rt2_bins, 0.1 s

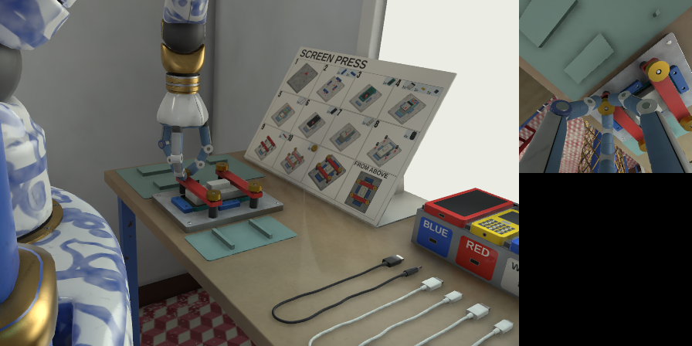R 365 -271 55, 1 0 -100, -83 -56 0, 17, tips 0 -15 145, 15 4 145, -14 12 145. Base. Camera -441 -117 359, 88 -33 -35, -33 -94 6

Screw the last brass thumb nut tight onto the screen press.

0 128 128 128 128 128 128 255 127 118 134 143 128 138 119 142 139 128 128 128
